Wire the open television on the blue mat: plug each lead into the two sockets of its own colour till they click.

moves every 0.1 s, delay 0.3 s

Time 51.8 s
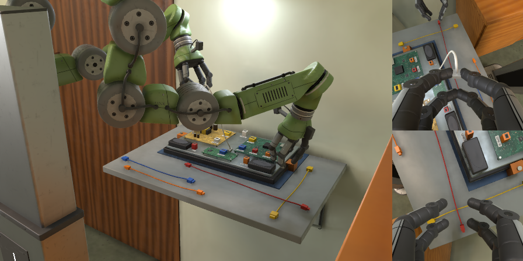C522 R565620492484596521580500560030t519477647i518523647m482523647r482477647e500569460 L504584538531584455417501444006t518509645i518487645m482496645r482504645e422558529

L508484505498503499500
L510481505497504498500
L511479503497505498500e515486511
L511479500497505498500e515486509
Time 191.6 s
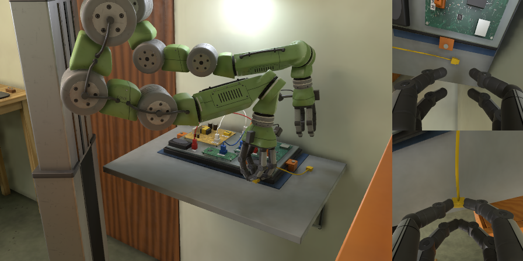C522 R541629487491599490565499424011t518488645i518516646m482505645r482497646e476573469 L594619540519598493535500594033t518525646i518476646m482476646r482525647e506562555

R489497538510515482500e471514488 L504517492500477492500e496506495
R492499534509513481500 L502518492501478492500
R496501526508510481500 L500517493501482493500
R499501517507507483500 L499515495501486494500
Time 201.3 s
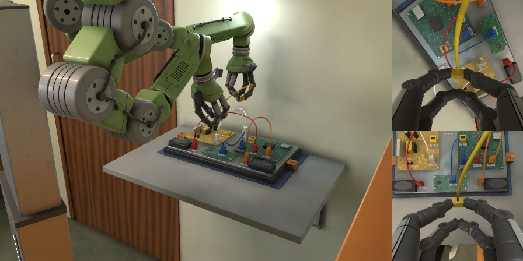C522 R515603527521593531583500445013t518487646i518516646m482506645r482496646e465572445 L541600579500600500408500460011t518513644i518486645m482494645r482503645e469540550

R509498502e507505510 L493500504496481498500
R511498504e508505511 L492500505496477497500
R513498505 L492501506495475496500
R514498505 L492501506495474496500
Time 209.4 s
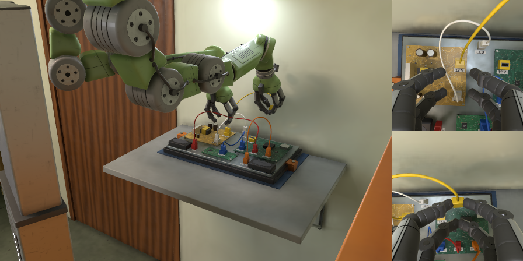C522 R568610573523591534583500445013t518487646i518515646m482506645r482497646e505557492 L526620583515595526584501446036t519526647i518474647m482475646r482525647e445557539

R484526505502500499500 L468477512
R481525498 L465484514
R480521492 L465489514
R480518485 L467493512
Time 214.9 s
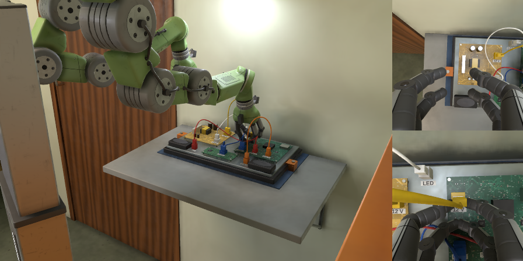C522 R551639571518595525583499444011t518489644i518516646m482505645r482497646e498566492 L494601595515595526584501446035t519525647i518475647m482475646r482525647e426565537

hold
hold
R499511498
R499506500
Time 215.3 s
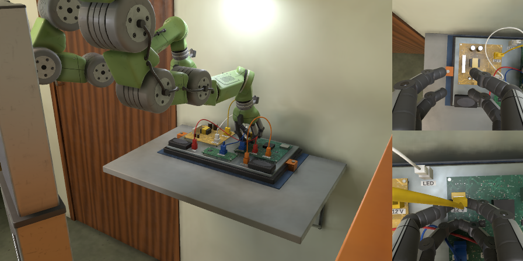C522 R551639571518595526583500444011t518490644i518517646m482506645r482497645e498566492 L494601595515595526584501446035t519525647i518475647m482475646r482525647e426566537

R500504501
R501502501
R503503499
R504503497
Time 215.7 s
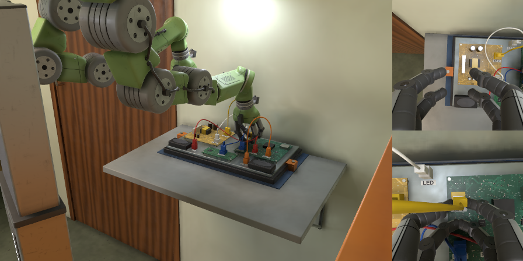C522 R551639571517595525583500444011t518490644i518517646m482505645r482497645e498566492 L494601595515595526584501446035t519525647i518475647m482475646r482525647e426566537

R503503496
R500504497
R496504499
R494504501
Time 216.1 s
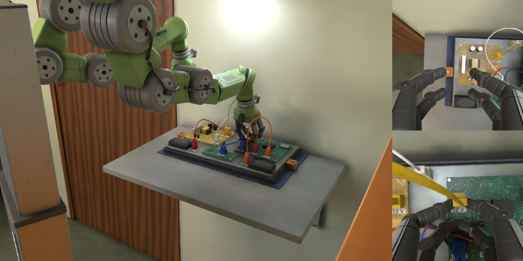C522 R551638571516595525583500445011t518489644i518516646m482505645r482497645e498566492 L494601596515596526584501446035t519525647i518475647m482475646r482525647e426566537

R497504500
R500505499
R501507499
R501509499
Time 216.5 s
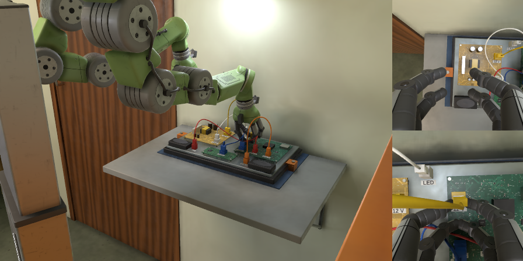C522 R551639571517595525583500444011t518490643i518517646m482505645r482497645e497566492 L495601596515596526584501446035t519525647i518475647m482475646r482525647e426565537

R500511498
R500513498
R499514498
hold
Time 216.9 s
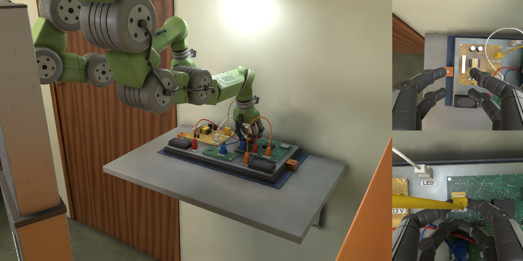C522 R551639571517595525583500444011t518490643i518517646m482505645r482497645e498566492 L494601595515595526584501446035t519525647i518475647m482475646r482525647e426565537

hold
R500510498
R500506498
R500504498
R500502499
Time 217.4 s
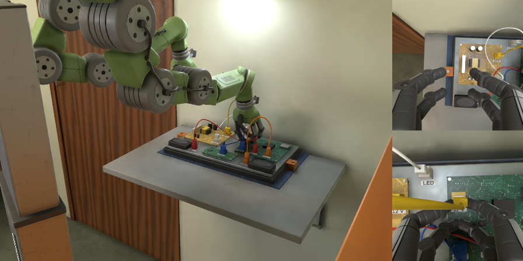C522 R551639571517595525583500444011t518490643i518517646m482506645r482497645e498566492 L494601595515595526584501446035t519525647i518475647m482475646r482525647e426566537

hold
hold
hold
hold
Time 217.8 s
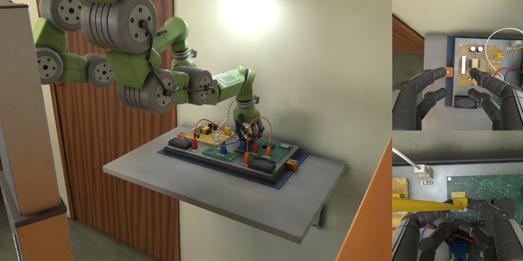C522 R551639571517595525583500444011t518490643i518517646m482505645r482497645e498566492 L494601596515596526584501446035t519525647i518475647m482475646r482525647e426566537

hold
R500500499497500501500
R500498500494500501500
R499498501491501501500
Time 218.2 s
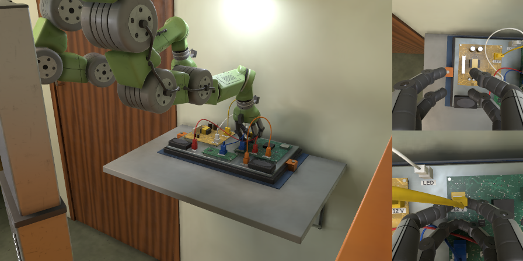C522 R551639571517595525583500444011t518490643i518517646m482505645r482497645e498566492 L494601596515596526584501446035t519525647i518475647m482475646r482525647e426565537

R499498501490501501500e508485521 Le501499500
R500499501492500501500
R500499500494500501500e507490515 Le501499500
R499500499496500501500
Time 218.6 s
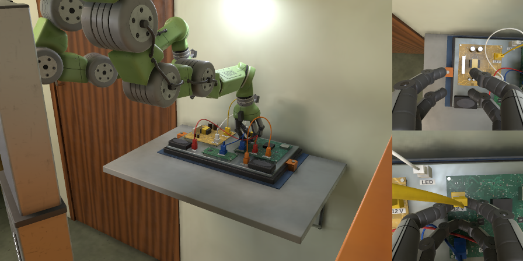C522 R551638571516598515583496444011t518490643i518517646m482505645r482497645e499562496 L494601596515596526584501446035t519525647i518475647m482475646r482525647e426566537

R499502498
hold
R499503499
R499504499
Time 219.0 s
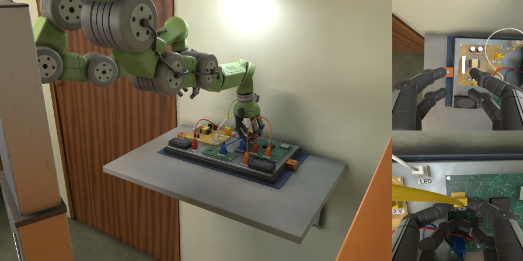C522 R551637571515599508583492445011t518490643i518517646m482505645r482497645e501558502 L494601596515596526584501446035t519525647i518475647m482475646r482525647e426565537

R499504498
R499505497
R499506498
R499506498
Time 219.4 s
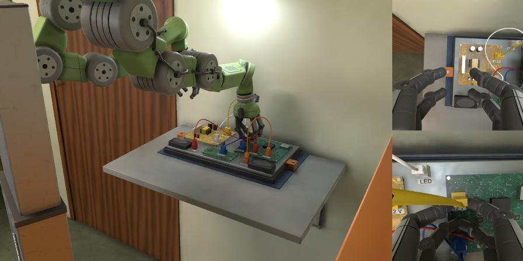C522 R551638571515599508583492444011t518490643i518517646m482505645r482497645e502558503 L494601596515596526584501446035t519525647i518475647m482475646r482525647e426565537

hold
hold
R500506497500500501500
R501506496500500502500
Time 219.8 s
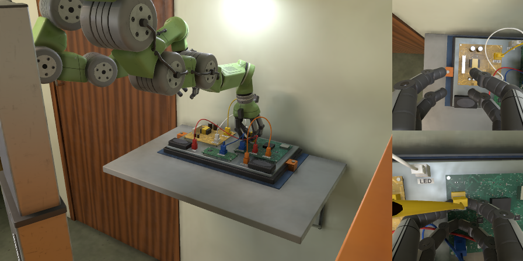C522 R551638571515599508583492444011t518490643i518517646m482505645r482497645e501558502 L494601596515596526584501446035t519525647i518475647m482475646r482525647e426565537

R501505496500500503500
R502505496
hold
R501504497
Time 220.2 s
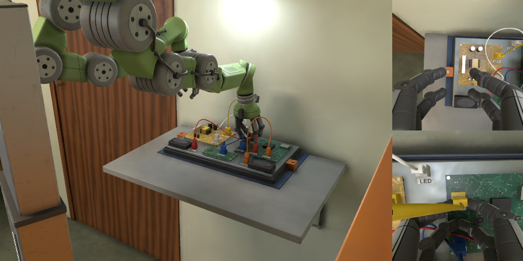C522 R551638571514599509583494445011t518490643i518517646m482505645r482497645e502558502 L494601596515596526584501446035t519525647i518475647m482475646r482525647e426565537

R500504497500501501500
hold
hold
hold
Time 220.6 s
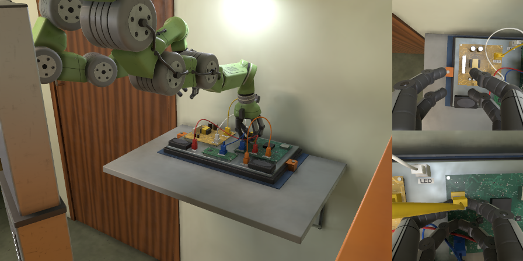C522 R551638571513599510583495445011t518490643i518517646m482505645r482497645e502558502 L494601596515596526584501446035t519525647i518475647m482475646r482525647e426565537

R500503496t500537472m500450449r500550446
R500501496t500528482i500452466m500460467r500540464
R501501496t500508497i500478490m500487492r500512491
R501501496t500492502i500501499m500512501r500486500
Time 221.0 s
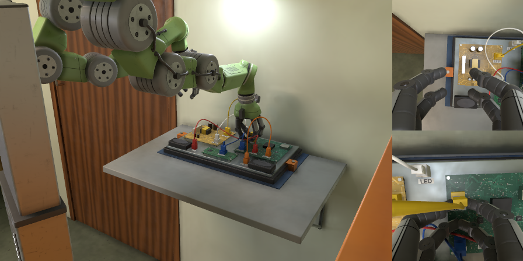C522 R551638571513599510583495444011t518490643i518517646m482505645r482497645e502558501 L494601596515596526584501446035t519525647i518475647m482475646r482525647e426565537

Rt500490503i500504500m500515502r500484501
R500501496t501492503i500506501
Ri500505501r500491502
R499498499t500499500i500502500r500494501
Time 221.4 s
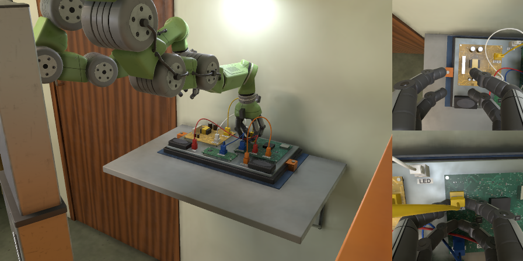C522 R551638570512599510583495444016t518484645i518516646m482509644r482492644e502558501 L494601596515596525584501446035t519525647i518475647m482475646r482525647e426565537

R499497500503499500500t500501499
R500496500505499499500i500499500r500497500
R500496499506499498500t500501500
R501496499506499499500
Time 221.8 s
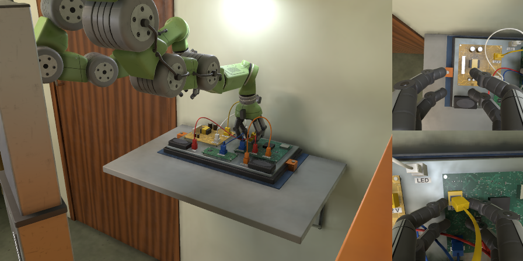C522 R551638570512599510583496444027t519478647i518521646m482520647r482480647e502558501 L495601596515596525584501446035t519525647i518475647m482475646r482525647e426565537

R501497499505500499500r500501500
R500497500504500499500
R499499499
Rr500501500
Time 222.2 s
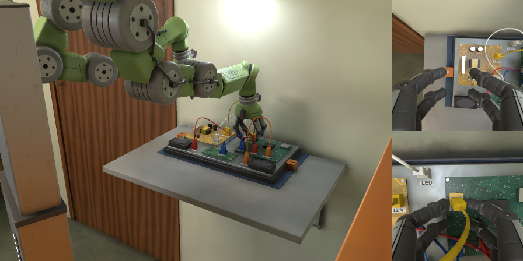C522 R552636571513597518584499445025t519479647i518520646m482520647r482478647e500562496 L494601596515596526584501446035t519525647i518475647m482475646r482525647e425565537

hold
hold
hold
R500500497504498504500t500503499i500497499m500497499r500503499
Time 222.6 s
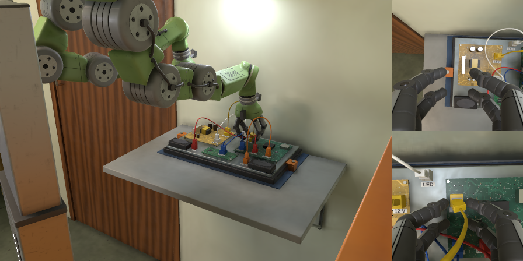C522 R552636571514597521584500445025t519479647i518520646m482520647r482480646e500564495 L494601596515596525584501446035t519525647i518475647m482475646r482525647e425565537

R501501495508497508500t500509497i500489496m500488496r500511496
R501501494510496509500t500503499i500496499m500496499r500503499
R501501494511496508500t500508498i500489497m500489497r500510497
R501501495509497507500t500498501i500503502m500506502r500495502
R500501496506497505500t500497501m500506502
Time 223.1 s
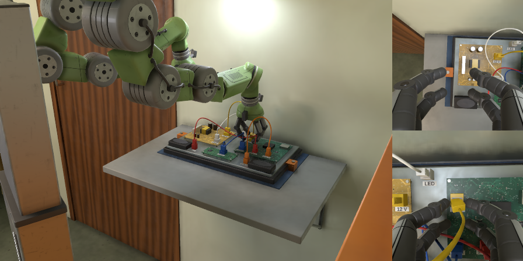C522 R552637570508596526585507447018t519483646i518517645m482516645r482483645e501565492 L494601596515596525584501446035t519525647i518475647m482475646r482525647e425565537

R499500498503498503500i500504502
R499500499r500497501
Rt500501500i500501500
Rt500501500i500499499
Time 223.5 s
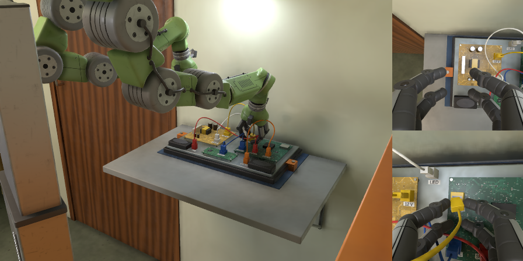C522 R552637569497592538586522453020t519482646i518517646m482515646r482484645e504567488 L494601596515596526584501446035t519525647i518475647m482475646r482525647e425565537

hold
hold
hold
hold
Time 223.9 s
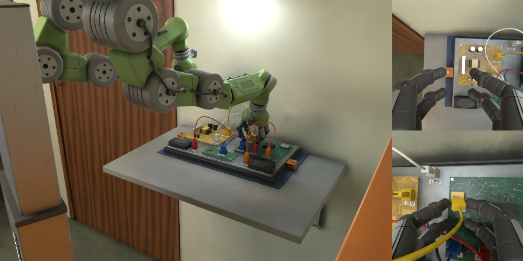C522 R552637569496592539586523454022t519482647i518519647m482518646r482482646e504567488 L494601596515596525584501446035t519525647i518475647m482475646r482525647e425565537

Rt500505500i500496500m500496500r500504500
hold
Rt500505500i500496500m500495500r500504500
Rt500500499i500501500m500495500r500505500
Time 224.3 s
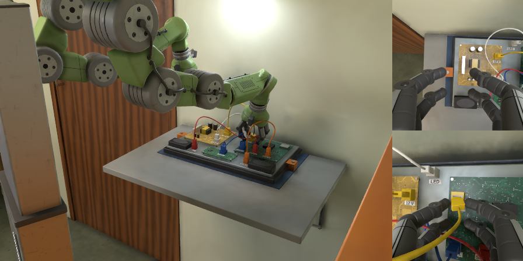C522 R552637569496592539586523454021t519482647i518518646m482518646r482481646e504567488 L494601596515596526584501446035t519525647i518475647m482475646r482525647e425565537

Rt500499499m500495500
Rm500495500r500505500
Rm500495500r500505500
Rm500495500r500505500
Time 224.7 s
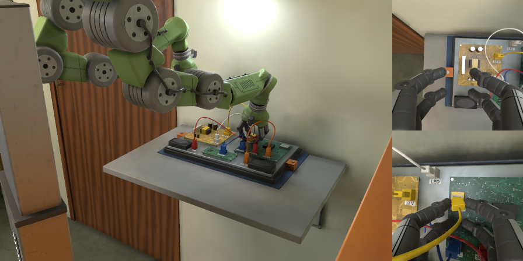C522 R552637569496592539586523454017t519484647i518517647m482513646r482486646e504567488 L494601596515596526584501446035t519525647i518475647m482475646r482525647e425565537

Rm500495500r500505500
Rm500495500r500505500
Rm500494500r500506500
Rr500507499
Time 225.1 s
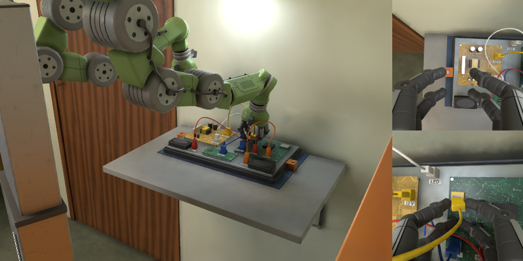C522 R552637569496592539586523454019t519483646i518518647m482507647r482491647e504567488 L495601596515596526584501446035t519525647i518475647m482475646r482525647e425565537

Rt500501500i500497499m500495498r500505498
Rt500506498i500490497m500488494r500512494
Rt500511496i500484494m500482490r500518490
Rt500512495i500483493m500480489r500520489
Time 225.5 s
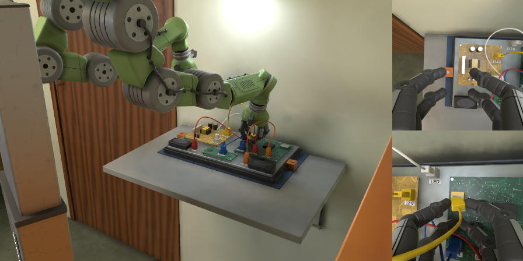C522 R552637569496592539586523454019t519483646i518518647m482506648r482493648e504567488 L494601596515596526584501446035t519525647i518475647m482475646r482525647e425565537

Rt500511496
Rm500481490r500519490
hold
hold
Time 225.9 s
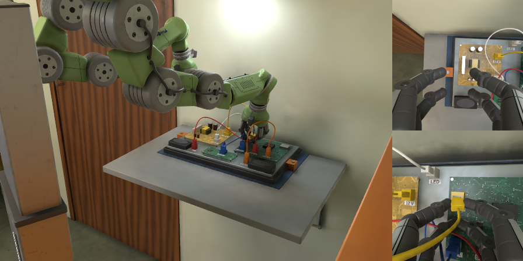C522 R552637569496592539586523454014t519485646i518515646m482505647r482494647e504567488 L494601596515596526584501446035t519525647i518475647m482475646r482525647e425565537

hold
hold
R499497500496502497500
R498496501491503494500
R497496503488503493500
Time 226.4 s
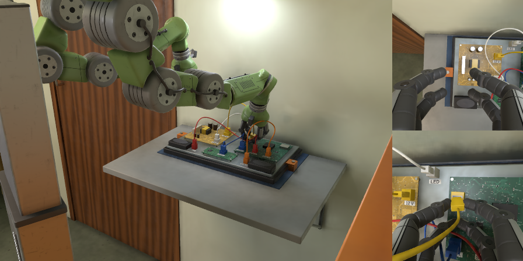C522 R552637569496592539586523454014t519485646i518515646m482505647r482494647e504567488 L494601596515596526584501446035t519525647i518475647m482475646r482525647e425565537

R497497503487503493500
R497498503487503493500
R497499503488503493500
R498499502491502494500
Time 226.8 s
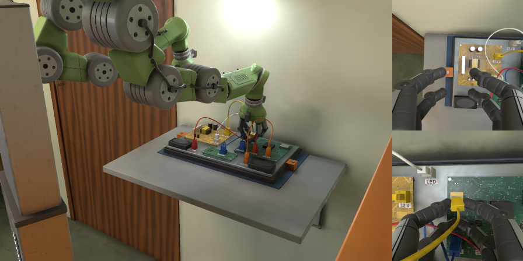C522 R552636570504596526585510448014t519485646i518515646m482505647r482494647e503564492 L494601596515596526584501446035t519525647i518475647m482475646r482525647e425565537

R498500500494501496500
R499501499497501498500
hold
hold
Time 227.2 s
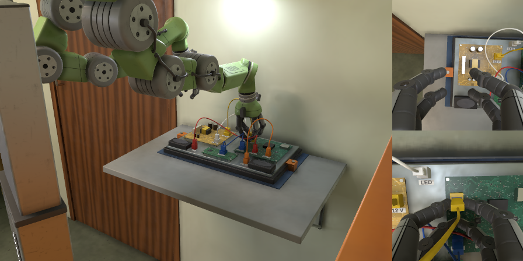C522 R552636571514598510583494445014t519485646i518515646m482505647r482494647e502558500 L494601596515596526584501446035t519525647i518475647m482475646r482525647e425565537

hold
hold
R500501499
R500502500
R500502500e502501502
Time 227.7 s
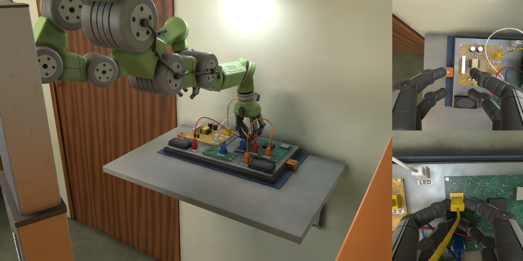C522 R552636571515598509583492445014t519485646i518515645m482505647r482494647e501557502 L494601596515596526584501446035t519525647i518475647m482475646r482525647e426565537

R501502500e502504502 Le501501501
R501502501e502503502
R501501501e503502503 Le501500501
R501501501
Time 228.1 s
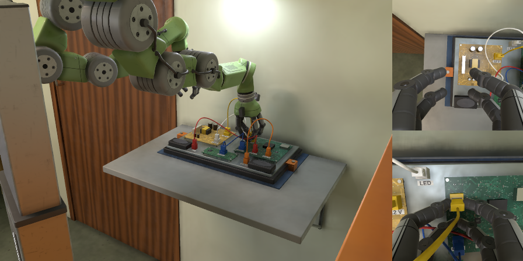C522 R552637571515598509583492445014t518485646i518515645m482505647r482494647e502557502 L494601596515596526584501446035t519525647i518475647m482475646r482525647e426565537

R501502500
hold
hold
hold
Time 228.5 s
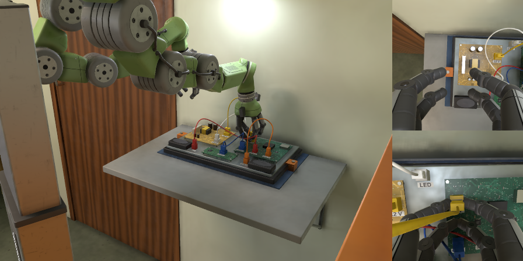C522 R552637572515598509583492445014t518485646i518515645m482505647r482494647e502558503 L494601596515596526584501446035t519525647i518475647m482475646r482525647e426566537

R499501498t500522489i500470484m500467477r500533478
R499502497t500535478i500454466m500452456r500548457
R498503497t500542469i500447453m500447441r500553442
R498504496t500541469i500447453r500553442
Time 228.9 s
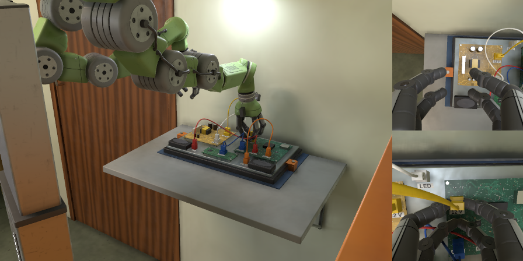C522 R552637572515598509583492445014t518485646i518515645m482505647r482494647e502558503 L494601596515596526584501446035t519525647i518475647m482475646r482525647e426566537

R498506496
R498508495
R498509495
R498510494
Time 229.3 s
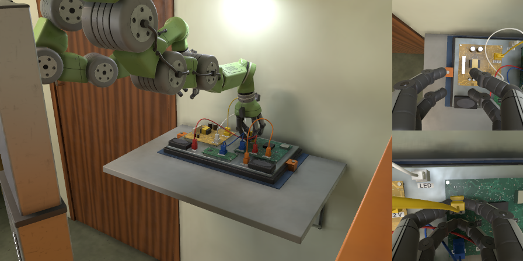C522 R552637572516598509583492445011t518487645i518514645m482503646r482495646e502559503 L494601596515596525584501446035t519525647i518475647m482475646r482525647e426566537

R497511494
R497512494
R497513494
R497513493
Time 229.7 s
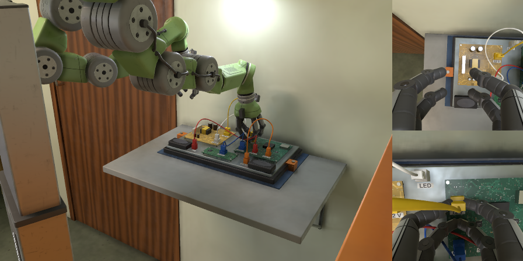C522 R552638572516598510583492445011t519488644i518515645m482503646r482495646e502560502 L494601596515596526584501446035t519525647i518475647m482475646r482525647e426565537

hold
hold
hold
R497514493
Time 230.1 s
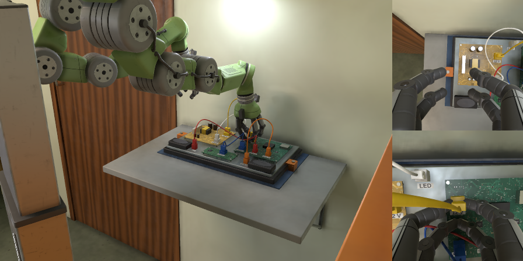C522 R552638572517598511583492444011t519488644i518515645m482503646r482495646e501560502 L494601596515596526584501446035t519525647i518475647m482475646r482525647e426566537

R497516492
R497516492
R497517491
R497518491
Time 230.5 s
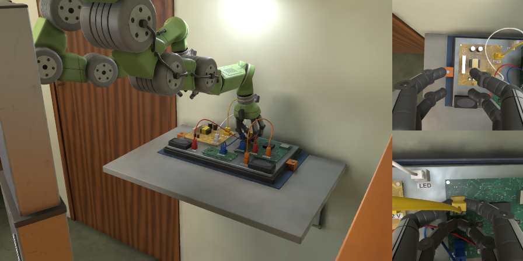C522 R552638572517598511583492444011t519488644i518516645m482503646r482495646e501560502 L494601596515596526584501446035t519525647i518475647m482475646r482525647e426566537

R497518490t500537473
hold
hold
R499511493
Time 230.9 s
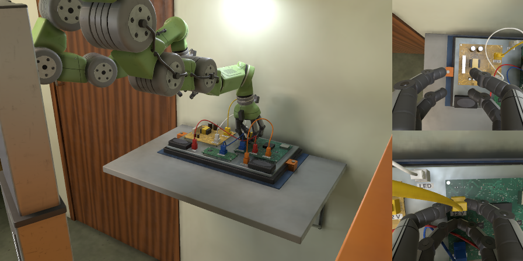C522 R552639572517598511583492444011t519489643i518516645m482503646r482495646e501561502 L494601596515595526584501446035t519525647i518475647m482475646r482525647e426566537

R500506495
R500502496
R501499497
R501499498
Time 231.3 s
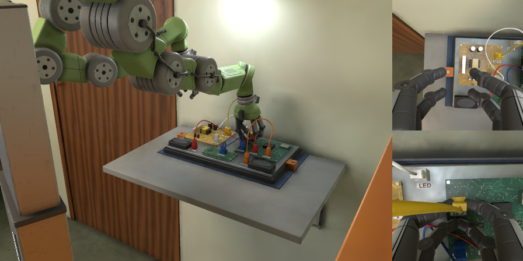C522 R552639572516598510583492445011t519489643i518516645m482504646r482495646e502560502 L494601596515596526584501446035t519525647i518475647m482475646r482525647e426566537

hold
hold
hold
Ri500446453m500448443r500552444
